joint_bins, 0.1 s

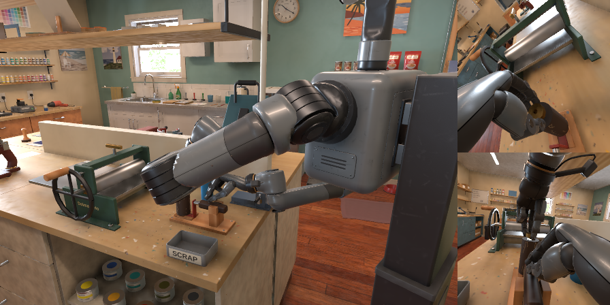R joints 10 17 -64 99 -53 -37 109, 458 154 103, 39 62 -68, 86 1 50, 0, tips 16 41 123, 24 50 125, 6 51 125, -13 41 62. L joints 39 53 -54 117 26 -97 99, 560 197 141, -1 -1 -100, -79 -61 1, 24, tips 18 -26 124, 25 -68 125, 6 -65 124, -14 -43 56. Torso joints 752. Base. Camera -234 692 529, 71 -64 -29, -67 -74 -1

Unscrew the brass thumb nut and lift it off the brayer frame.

128 127 127 128 128 127 128 0 128 128 128 128 128 128 128 128 128 128 128 128 125 135 127 134 127 137 118 67 128 129 128 128 128 128 128 127 128 128 128 128 128 128 128 128
